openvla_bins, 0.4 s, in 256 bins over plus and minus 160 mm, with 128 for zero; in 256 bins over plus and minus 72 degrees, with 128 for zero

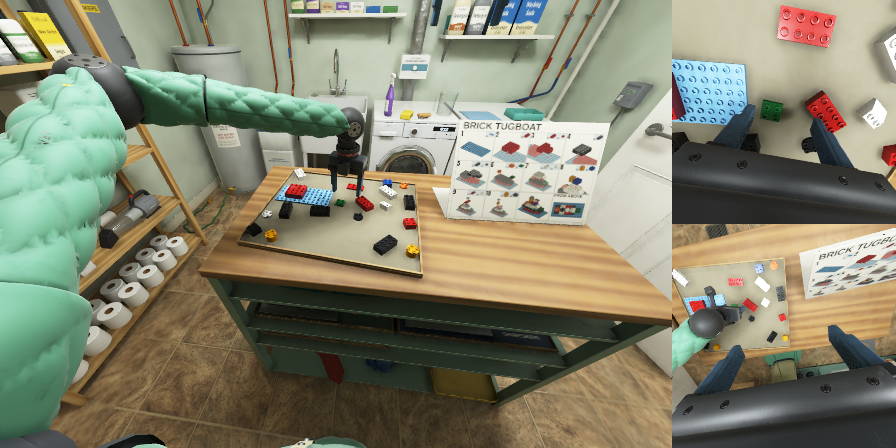R 264 -420 457, 0 76 65, 100 5 -6, 110. L 35 -114 750, 0 76 65, 93 24 -28, 73. Camera 469, 0 -76 -65

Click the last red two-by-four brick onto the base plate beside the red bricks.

128 128 128 128 128 128 255 167 138 122 128 166 161 170
